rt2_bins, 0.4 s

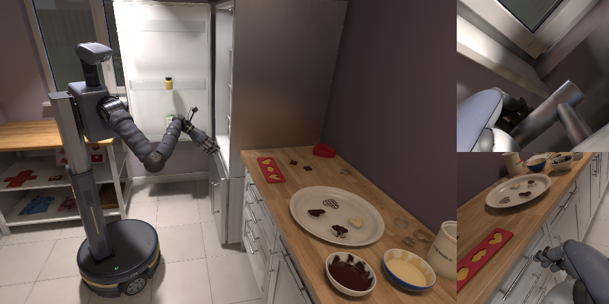R 495 -447 152, 76 -10 -64, -21 -97 -9, 96, tips 15 -12 123, 21 106 124, 4 106 125, -13 107 122, -28 104 102. L 538 692 84, 87 -47 -14, -48 -88 -1, 43, tips 13 -16 120, 23 -78 128, 4 -71 126, -12 -69 122, -29 -75 110. Base. Camera -275 -1502 764, 57 68 -45, 78 -63 2

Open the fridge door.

0 128 128 128 128 128 128 0 128 128 128 128 128 128 128 128 128 128 128 128 128 128 128 125 130 128 128 128 128 120 129 123 130 127 129 127 128 125 128 127 123 128 129 125 127 128 128 128
